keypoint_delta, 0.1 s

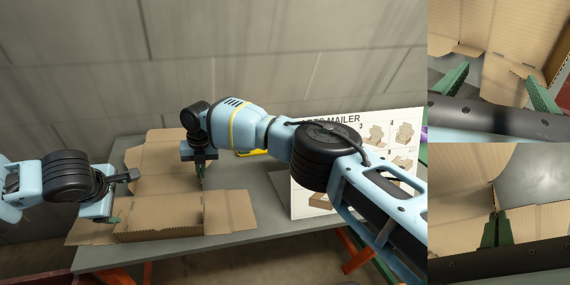R -42 486 422, 1 100 -9, 100 0 9, 2. L -255 448 299, -3 92 39, 9 39 -92, 93. Base. Head -10 40. Camera 552, 0 64 77, 100 0 0

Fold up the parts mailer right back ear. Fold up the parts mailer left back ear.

R502497479503502518494502517 L500509497499502498498497506 B500500500 E501500
